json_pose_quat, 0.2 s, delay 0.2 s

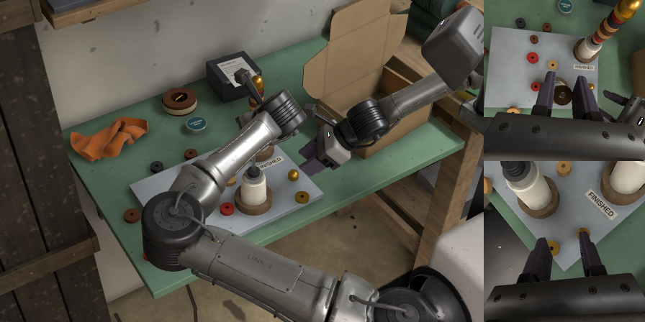R 573 6 902, 39 59 -71, 83 -56 0, 40. L 605 135 1042, 69 -6 -72, -8 -100 0, 26. Base. Camera -318 708 1989, 62 -37 -69, -52 -85 -1
{"right": {"position": [0.573, 0.006, 0.902], "rotation": [0.180, -0.816, -0.436, -0.335], "gripper": 0.040}, "left": {"position": [0.605, 0.135, 1.042], "rotation": [0.017, 0.927, -0.039, 0.372], "gripper": 0.026}, "base": [0.000, 0.000, 0.000]}

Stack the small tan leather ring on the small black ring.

{"left": {"position": [0.605, 0.135, 1.013], "gripper": 0.000}}
